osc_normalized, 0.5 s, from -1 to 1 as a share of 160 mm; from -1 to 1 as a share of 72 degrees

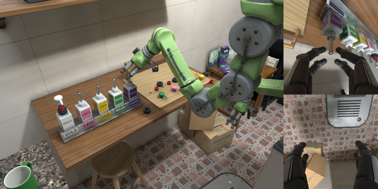R 251 -188 713, 0 0 -100, 0 100 0, 126, tips 18 -74 147, 18 74 147, -18 74 147, -18 -74 147. L 537 387 1100, 55 41 -73, -61 80 -1, 25, tips 18 20 146, 18 -20 147, -18 -18 146, -18 19 146. Base. Camera -244 773 1584, 70 -41 -58, -53 -85 -3

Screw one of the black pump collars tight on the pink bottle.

[0.000, 0.000, 0.000, 0.000, 0.000, 0.000, -1.00, 0.000, 0.000, 0.000, 0.000, 0.000, 0.000, 0.000, 0.000, 0.000, 0.000, 0.000, 0.000, -0.013, 0.013, 0.160, -0.006, 0.005, 0.003, 0.52, 0.000, 0.024, 0.002, 0.000, -0.018, 0.000, 0.000, -0.031, 0.004, 0.000, 0.026, -0.002, 0.000, 0.000, 0.000]
